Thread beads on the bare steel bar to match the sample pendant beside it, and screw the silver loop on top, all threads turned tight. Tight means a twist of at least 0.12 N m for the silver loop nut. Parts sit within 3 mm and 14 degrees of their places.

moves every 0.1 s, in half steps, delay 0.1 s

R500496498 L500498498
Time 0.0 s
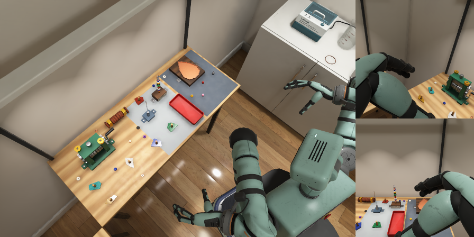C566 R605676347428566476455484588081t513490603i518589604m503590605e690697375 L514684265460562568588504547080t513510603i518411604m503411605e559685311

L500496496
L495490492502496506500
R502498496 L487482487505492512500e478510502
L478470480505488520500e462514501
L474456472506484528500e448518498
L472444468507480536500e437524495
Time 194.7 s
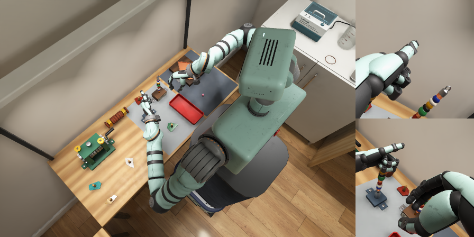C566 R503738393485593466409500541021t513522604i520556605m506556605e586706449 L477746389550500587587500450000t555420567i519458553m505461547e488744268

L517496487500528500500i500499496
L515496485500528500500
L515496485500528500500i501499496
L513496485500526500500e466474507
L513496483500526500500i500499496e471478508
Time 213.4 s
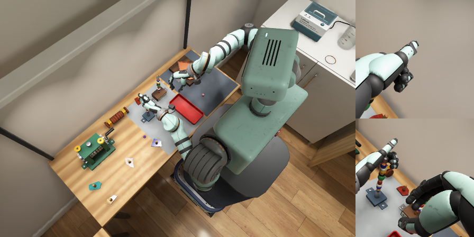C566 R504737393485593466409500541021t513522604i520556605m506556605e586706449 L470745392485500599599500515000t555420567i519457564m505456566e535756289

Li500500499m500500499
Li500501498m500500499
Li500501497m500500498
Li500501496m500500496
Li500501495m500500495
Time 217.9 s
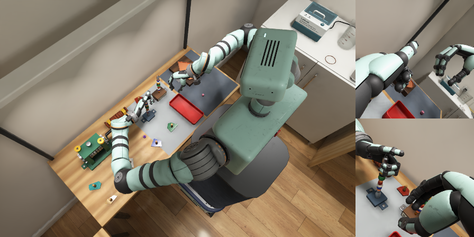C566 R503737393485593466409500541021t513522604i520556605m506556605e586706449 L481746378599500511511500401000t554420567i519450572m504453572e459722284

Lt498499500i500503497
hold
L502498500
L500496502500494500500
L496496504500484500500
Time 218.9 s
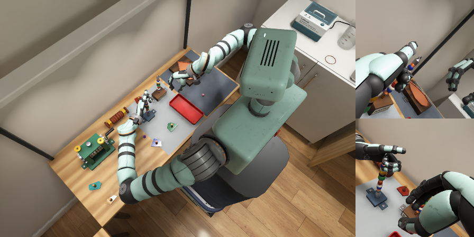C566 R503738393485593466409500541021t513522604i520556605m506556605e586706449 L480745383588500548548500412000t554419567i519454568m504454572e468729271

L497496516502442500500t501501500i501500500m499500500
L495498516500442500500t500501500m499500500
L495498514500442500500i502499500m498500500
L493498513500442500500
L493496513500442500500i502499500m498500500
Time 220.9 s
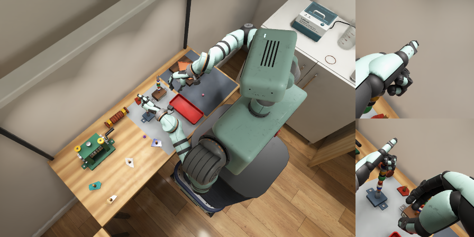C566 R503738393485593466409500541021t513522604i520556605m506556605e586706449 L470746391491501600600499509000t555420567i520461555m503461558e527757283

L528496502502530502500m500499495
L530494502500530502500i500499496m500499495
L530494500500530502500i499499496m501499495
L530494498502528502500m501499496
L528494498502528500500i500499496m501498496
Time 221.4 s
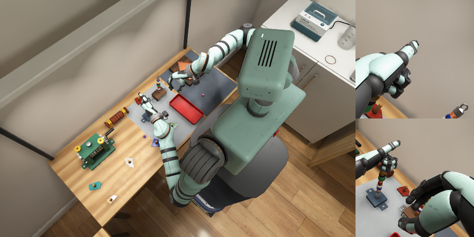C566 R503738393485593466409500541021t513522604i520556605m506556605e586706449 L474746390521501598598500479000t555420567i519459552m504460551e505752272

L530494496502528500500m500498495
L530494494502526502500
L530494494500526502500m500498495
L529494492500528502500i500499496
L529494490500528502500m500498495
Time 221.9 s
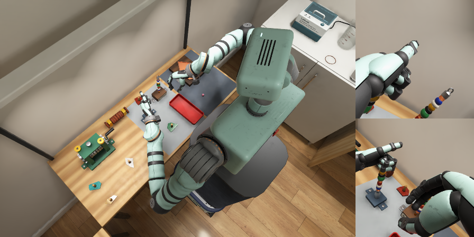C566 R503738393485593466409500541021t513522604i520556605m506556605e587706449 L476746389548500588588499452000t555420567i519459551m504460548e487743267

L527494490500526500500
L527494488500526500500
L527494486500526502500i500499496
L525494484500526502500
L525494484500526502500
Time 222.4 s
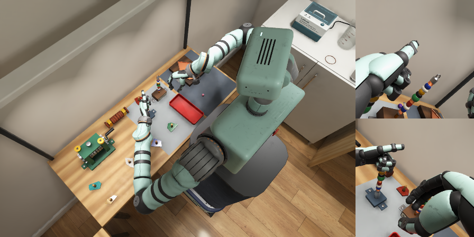C566 R503738393485593466409500541021t513522604i520556605m506556605e586706449 L479746386571500570570500429000t555420567i519460550m504461547e474734267

L525496482500524502500
L523496482500524500500
L523494480498526500500
L520496478498526502500
L518496479500526502500
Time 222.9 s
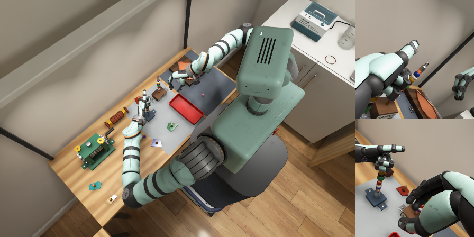C566 R503738394485593466409500541021t513522604i520556605m506556605e586706449 L480746383588499547547499412000t555420567i519460550m504461547e465726272

L518496479500524502500
L516496477500524502500
L514496477500526502500
L512496475500526502500
L512496475500524502500i500498496
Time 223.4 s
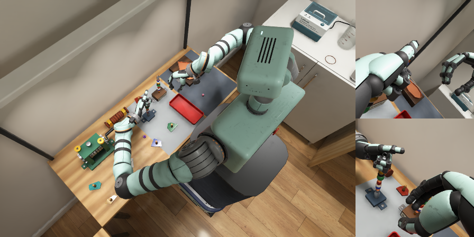C566 R503738394485593466409500541021t513522604i520556605m506556605e586706449 L481746380598499520520500402000t555420567i519460550m504461546e459722281

L511496483500514502500
L509496491m500498496
L510498493i500499500m500499500
L508498493i500499508m500498512
Li500495516m500493523
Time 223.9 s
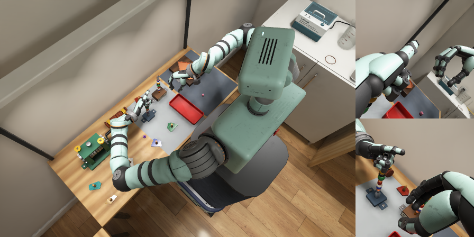C566 R503738393485593466409500541021t513522604i520556605m506556605e586706449 L481745378600499510510500400000t556420567i519461550m504462546e458721285

Li500494515m500491523
L508498497i500494512m500492515
Li500493509
Lt498499501i500494507
hold
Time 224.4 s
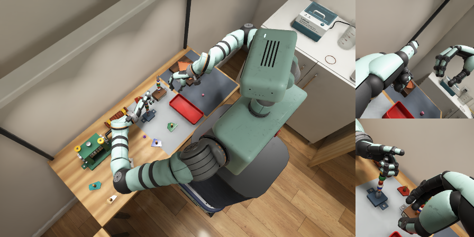C566 R503737393485593466409500541021t513522604i520556605m506556605e586706449 L481745378599500512512500401000t555420567i519453570m504453571e458721284

Li500501498
L506498500498502500500t498499500i500503496
Lt499500500
Lt499500500
Lt497499500
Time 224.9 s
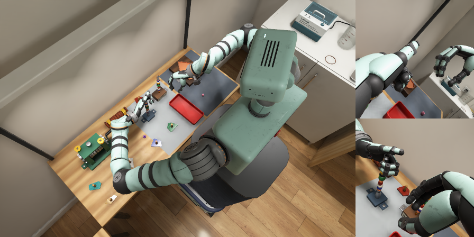C566 R503737393485593466409500541021t513522604i520556605m506556605e586706449 L481745378599500512512500401000t556421567i519453569m504453572e458721284

L502498502500496500500
L500496504500486500500t497498500
L501494510500470500500
L503496514500454500500e532530449
L503498516500446500500
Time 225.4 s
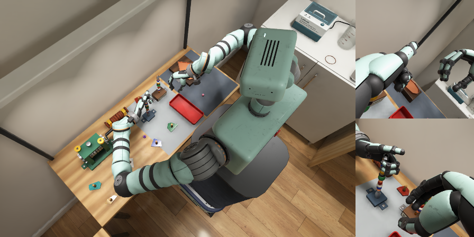C566 R503737393485593466409500541021t513522604i520556605m506556605e586706449 L481745380596500529529500404000t553419567i519453569m504453572e462724276

L503498516500442500500t499499499
L501498518500442500500t499500499
L499498518502442500500
L497498516502442500500t500501500
L495498514500442498500t501501500
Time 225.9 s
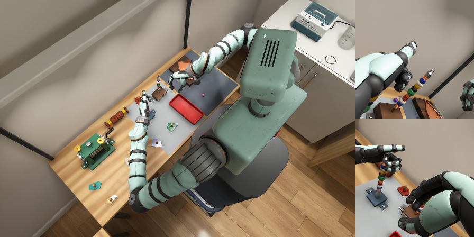C566 R503737393485593466409500541021t513522604i520556605m506556605e586706449 L479745386567500574574500433000t552419566i519453569m504453572e479738266

L493498515500442498500t502501501
L493496513502442500500
L491496511502442502500e642564546
L489498511500442500500e653550563
L487496509500442500500e667534584
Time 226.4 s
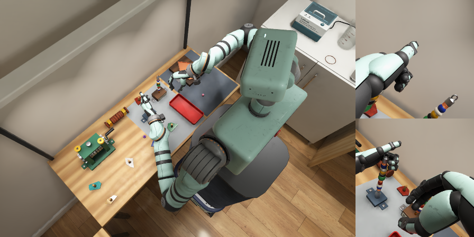C566 R503737393485593466409500541021t513522604i520556605m506556605e586706449 L474745390519500598598500481000t554420567i519453569m504453572e514755275

L486498507500442500500e668512600
L493500509500460500500e610498576
L501498510i500502497m500502497e539496537
L500498506i500505491m500506490e507500514
Li500501500m500506490e500500506
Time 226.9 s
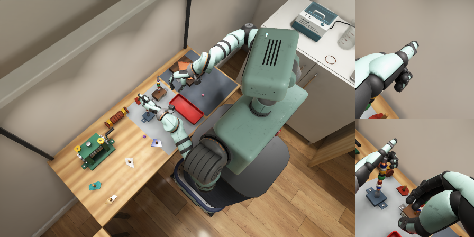C566 R504737393485593466409500541021t513522604i520556605m506556605e586706449 L471745392486500599599500514000t554420567i519454567m504454570e536756290

Li500500501m500504492
Li500500499m500500499
Li500501498m500500499
Lt497498499i500501498m500500498
Lt495498499i500501498
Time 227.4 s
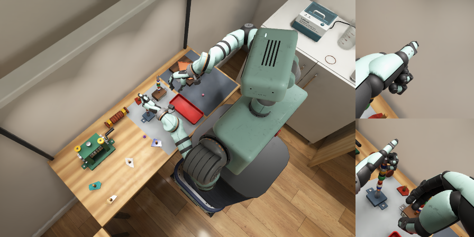C566 R504737393485593466409500541021t513522604i520556605m506556605e586706449 L470746392486500599599500514000t554420567i519456564m504458561e536756290

L504496500t495498499i500501497m500500497
L510496499500510500500t496498499i500501497m500500497
L516496499500522500500i500501496m500500497
L520496497500528502500i500501496m500500496
L522496496500528502500t501500500i500501496m500499496
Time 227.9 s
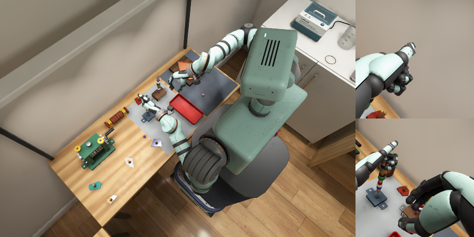C566 R503738393485593466409500541021t513522604i520556605m506556605e586706449 L472746392497500600600500503000t549418566i519457560m504458557e525756282

L524496496500528500500t503501501i500500496m500499496
L524496494502530500500t504502501i500500495m500499495
L524494494502530500500
L524496494500528500500i500500496m500499495
L523496492502526500500i500500496m500499495
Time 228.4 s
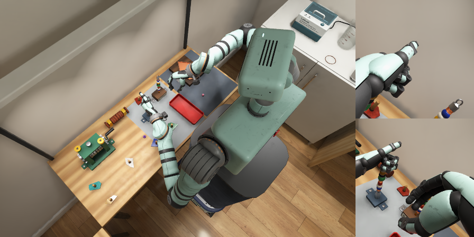C566 R503738393485593466409500541021t513522604i520556605m506556605e586706449 L475746390527501596596500473000t555420567i519456556m504458552e502751271

L523494492502526500500
L523494490500526500500i500499496m500498495
L523496488500526500500i500499496m500498495
L523496486502526500500
L521494486502526500500i501499496m500498495
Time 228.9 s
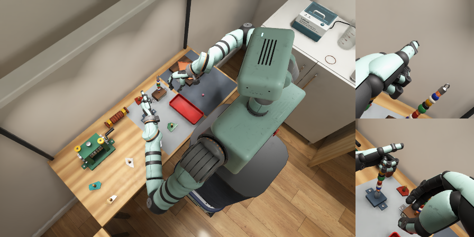C566 R503738393485593466409500541021t513522604i520556605m506556605e586706449 L478746389553500585585500447000t555421567i519457554m504460550e485741266

L521496484500526500500
L521496484500526500500m500498495
L519496483500526500500i500499496e470478504
L519496483500524500500
L517496481500524500500i500499496
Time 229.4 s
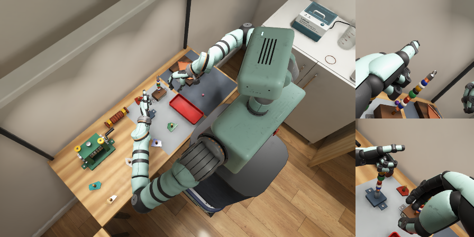C566 R503738393485593466409500541021t513522604i520556605m506556605e586706449 L480746386575500566566500425000t556421567i519458553m504461548e473733268

L516496479498526500500i500499496
L514496479498524500500
L512496479500524500500i500499496
L512496477500524500500
L510496477498524500500i500499496
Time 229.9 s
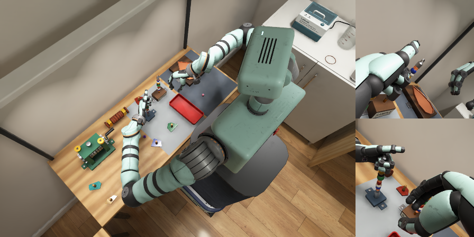C566 R503738394485593466409500541021t513522604i520556605m506556605e586706449 L481746382591500542542500409000t556421567i519458552m504461547e464726274

L508496477498524500500
L506498475500524502500m500497497
L504498476500524502500i500499496
L502498476500524500500
L501496484500514500500
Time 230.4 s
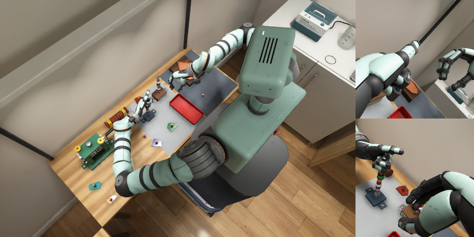C566 R504738394485593466409500541021t513522604i520556605m506556605e586706449 L482745379599500515515500401000t556421567i519459551m504461546e459722283

L502498494t498499500i501499496m500498496
L502498496i500499499m500499500
Lt499499500i500499508m500498512
Li500495517m500493524
Li500494516m500491524
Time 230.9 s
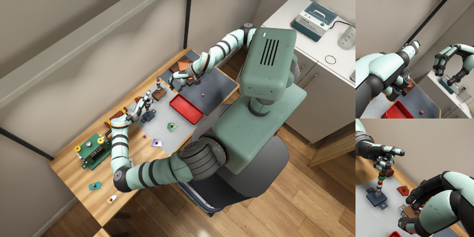C566 R504737393485593466409500541021t513522604i520556605m506556605e586706449 L482745378600500510510500400000t557422567i519460554m504462552e458722284

Lt497498499i500493512
L502498500t497498499i500494508
Lt497498499i500496506
hold
Li500501499
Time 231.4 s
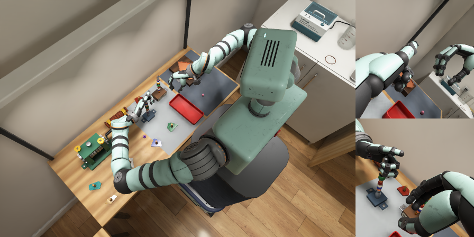C566 R503737393485593466409500541021t513522604i520556605m506556605e586706449 L482746378599500511511500401000t554420567i519451572m504453572e459722284

Li500500499
Lt500500501i500501499m500500499
Li500501499
Lm500501499
L498496502500494500500i500501498m500501498
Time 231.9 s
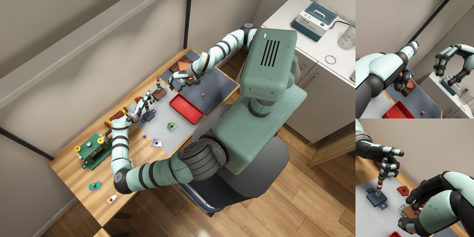C566 R503737393485593466409500541021t513522604i520556605m506556605e586706449 L482745378599500512512500401000t555420568i519452571m504453571e459722284

L496496506500486500500t499499499
L497496510500470498500
L501498514500452498500i500501499m500499502
L503498516500444500500
L503498510500462500500t499500500
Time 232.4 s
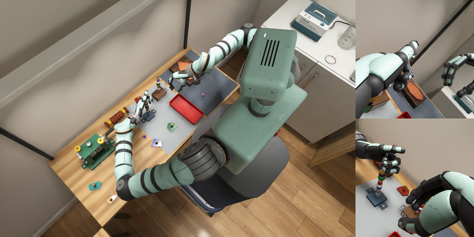C566 R503738393485593466409500541021t513522604i520556605m506556605e586706449 L481745381592500539539500408000t555420567i519453569m504453570e464726273

Lm500500501
L502496502500496500500
hold
hold
hold
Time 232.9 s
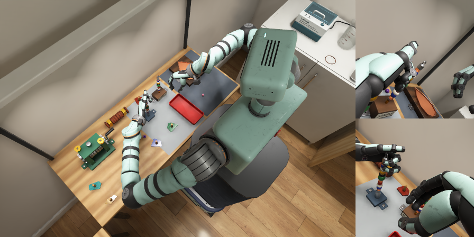C566 R503738393485593466409500541021t513522604i520556605m506556605e586706449 L480745383586500550550500414000t554420567i519453569m504453572e466727271

L499498510500464500500
L495498520500432500500
L495496516502428500500
L493496515502436500500
L491498515500440500500
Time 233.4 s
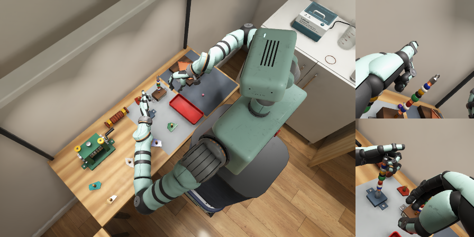C566 R504737393485593466409500541021t513522604i520556605m506556605e586706449 L478745387557500582582500443000t554420567i519453569m504453572e486742267

L489498513500440500500
L489498511500440500500e646562549
L489498509500444500500
L494496506500464500500
L500498506i500503495m500503494
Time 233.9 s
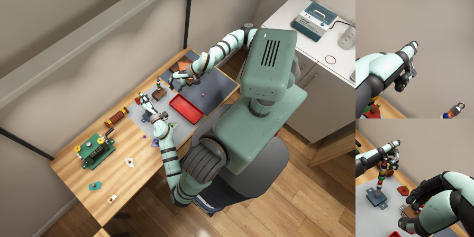C566 R504737393485593466409500541021t513522604i520556605m506556605e586706449 L473745391509500600600500491000t554420567i519453569m504453572e519756278

L500498504i500505491m500506490
Li500500501m500505490
L502498500i501500500m500500499
Lt499499500i501500499m500500499
Lt497498500i501501498m500500498
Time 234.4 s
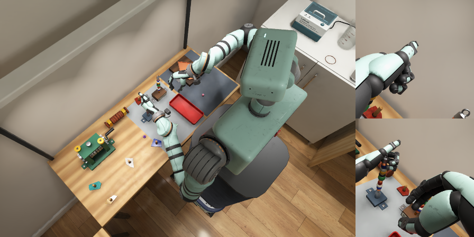C566 R503738393485593466409500541021t513522604i520556605m506556605e586706449 L473745392507500600600500493000t554420567i519456565m504457563e520756280

Lt496498499i500501497
hold
L502498498500502500500i500501497m500500498
L510498497500512500500i500501497m500500497
L516496495500524500500
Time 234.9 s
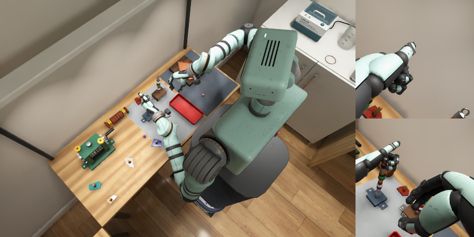C566 R504737393485593466409500541021t513522604i520556605m506556605e586706449 L473746392509500600600500491000t550418566i519457561m504458560e517756278

L519496491502530500500i500500497m500500497
L521496490502532500500i500500497m500500497
L521496490500532500500i500500496m500500497
L519496491500530502500i500500496m500499496
L519496491500530502500
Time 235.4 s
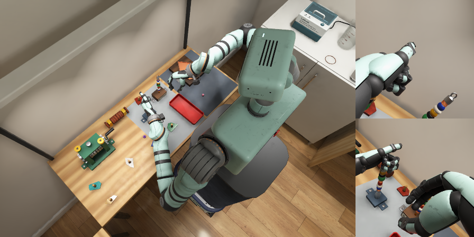C566 R503738393485593466409500541021t513522604i520556605m506556605e586706449 L476746390538500593593500462000t550418566i519456557m504458555e495748268

L519496491500530500500i500500496m500499495
L519494489502528500500i500500496
L517496487502528500500m500499495
L517496487500528500500i500499496m500499495
L517496485500528502500t501500501i500499496
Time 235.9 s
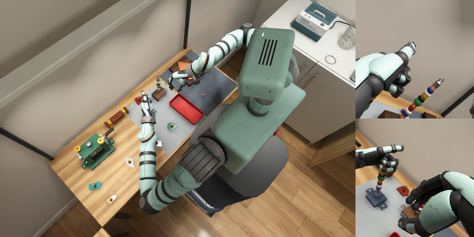C566 R503738393485593466409500541021t513522604i520556605m506556605e586706449 L479746387563500577577500437000t550418566i519456555m504459552e478737267

L515496483500530502500t503501501m500498495
L515496483500528500500t503502501i501499496m500498495e469476510
L513496481500528500500
L512496479500528500500i500499496m500498495
L510496479502528500500i500499496
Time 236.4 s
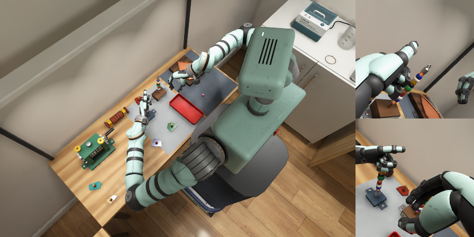C566 R503738394485593466409500541021t513522604i520556605m506556605e586706449 L481746384584500554554500416000t554420567i520457554m504460548e467728271

L509496481500526500500t499499500i500499496m500498495
L505496488500514500500i500499496
L502496496
Li500500501m500499502
Lt499499500i500499509m500496514
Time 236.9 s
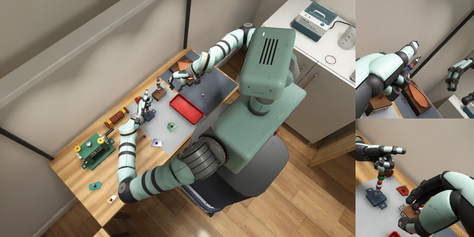C566 R504737393485593466409500541021t513522604i520556605m506556605e586706449 L481745382592500539539500408000t555420567i519458552m505461546e463725275

L502498496i500495513m500494523
Li500496513m500493521
Lt499500500i500496510
Lt500500499i500495509m499496506
hold
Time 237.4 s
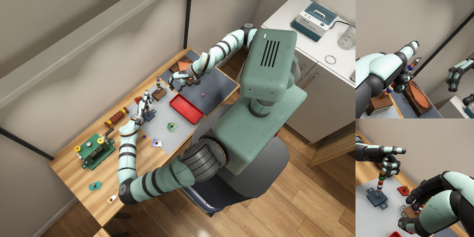C566 R504737393485593466409500541021t513522604i520556605m506556605e586706449 L481745382591500541541500409000t555420567i519454568m505455570e463725274

Lt499500500i500499501
Li500502497
hold
hold
Li501501499m499500500
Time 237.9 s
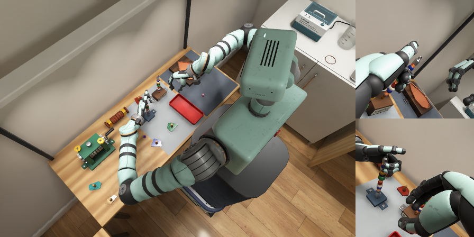C566 R503737393485593466409500541021t513522604i520556605m506556605e586706449 L481745382591500541541500409000t554420567i519453569m504454572e463725274

L502494500i502498505m498497505
L498484498i502492513m498487515
L494470496i503483516m498478519
L496450496m497483513
L500434498498498502500i501487506m499486507
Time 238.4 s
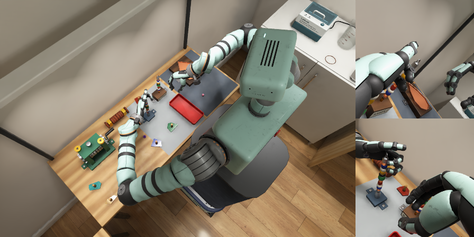C566 R503737393485593466409500541021t513522604i520556605m506556605e586706449 L480741382591500541541500409000t554420567i521442584m502439589e461722273

L504438498495494508500i500493503m501493503
L506448498491488515500i499496502
L506462498487484519500e475434484
L506474500486480523500m501499500e471422490
L508480499484480525500i499500500e472416498
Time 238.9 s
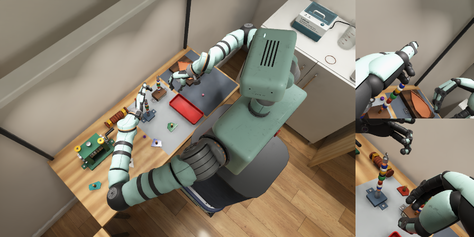C566 R503737393485593466409500541021t513522604i520556605m506556605e586706449 L480728381586515550550498414000t554420567i521433588m502430593e454705268

L508480499482480525500m501500500
L508480499482478525500i499500500m501500500
L506480500484478525500m501500500e485432513
L506484500488484521500e493462513
L506490498489490515500e497480510
